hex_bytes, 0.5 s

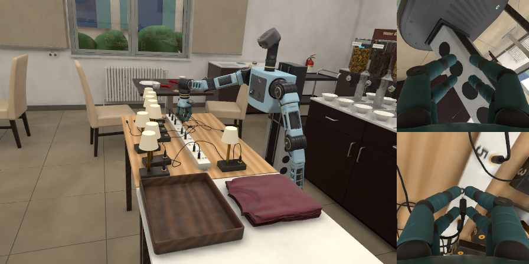R -52 565 1692, 3 100 -3, -74 0 -67, 3, tips 18 -10 131, 19 10 131, -19 12 132, -19 -11 132. L 583 992 1542, -12 63 76, -78 -53 32, 17, tips 19 17 131, 19 -17 131, -19 -16 131, -19 17 131. Base. Camera 1465, 2 36 93, 100 -7 0

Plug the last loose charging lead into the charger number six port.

79C8727827A55BF405F808008008008008008008007F37F380080E7F28047FE7FE800800800D79800800800800800800800800800800800800800800800
